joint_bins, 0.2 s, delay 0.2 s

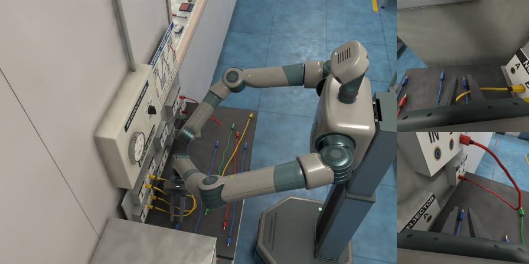R joints 82 1 -123 59 68 -91 -40, 731 -173 63, 19 -68 -71, -96 -28 0, 30. L joints 79 23 -113 75 65 -101 -26, 655 340 64, -6 70 -71, 100 9 1, 30. Torso joints 787. Base. Camera 325 1038 1515, 18 -63 -75, -97 -23 -4

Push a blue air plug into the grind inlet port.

120 124 128 115 126 131 127 59 122 124 128 116 126 133 124 61 128 128 128 128
